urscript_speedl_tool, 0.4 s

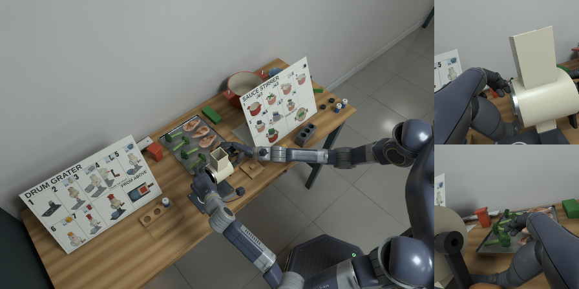R 10 1104 718, -80 48 -36, -53 -29 80, 80, tips 15 -1 124, 23 94 125, 6 94 125, -10 40 66, -21 39 59. L -53 1030 583, 1 78 63, 60 50 -62, 52, tips 15 -13 124, 23 -80 125, 6 -80 125, -10 -40 66, -22 -39 59. Base. Camera 1173, -1 81 59, 100 1 0

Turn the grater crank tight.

speedl(in_tool([0.106, -0.151, -0.084, 0.00, 0.00, 0.00]), a=5) # right
rq_move(43) # right
set_thumb([0.000, 0.000, 0.000]) # right
set_index([0.000, 0.000, 0.000]) # right
set_middle([0.000, 0.000, 0.000]) # right
set_ring([0.000, 0.000, 0.000]) # right
set_little([0.000, 0.000, 0.000]) # right
speedl(in_tool([0.003, 0.001, 0.001, 0.00, 0.00, 0.00]), a=5) # left
rq_move(116) # left
set_thumb([0.000, 0.000, 0.003]) # left
set_index([0.000, 0.000, 0.000]) # left
set_middle([0.000, 0.000, 0.000]) # left
set_ring([0.000, 0.000, 0.000]) # left
set_little([0.000, 0.000, 0.000]) # left
set_base([0.000, 0.000, 0.000])
